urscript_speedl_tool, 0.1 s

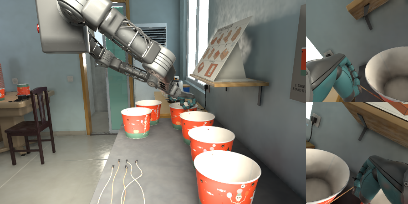R 213 306 1176, 26 95 19, 94 -30 17, 0, tips 19 39 105, 19 56 106, 7 45 63, -10 43 56. L 161 306 1399, 32 95 -4, -91 30 -29, 0, tips 18 -38 105, 19 -55 107, 7 -45 63, -10 -43 56. Base. Camera 453, -1 21 98, 100 2 0

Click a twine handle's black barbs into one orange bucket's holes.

speedl(in_tool([-0.020, -0.017, 0.065, 0.00, -0.04, 0.18]), a=5) # right
rq_move(255) # right
set_thumb([0.000, 0.000, 0.000]) # right
set_index([0.000, 0.000, 0.000]) # right
set_middle([0.000, 0.000, 0.000]) # right
set_ring([0.000, 0.000, 0.000]) # right
speedl(in_tool([-0.015, 0.012, 0.069, 0.08, -0.02, -0.20]), a=5) # left
rq_move(255) # left
set_thumb([0.000, 0.000, 0.000]) # left
set_index([0.000, 0.000, 0.000]) # left
set_middle([0.000, 0.000, 0.000]) # left
set_ring([0.000, 0.000, 0.000]) # left
set_base([0.000, 0.000, 0.00])
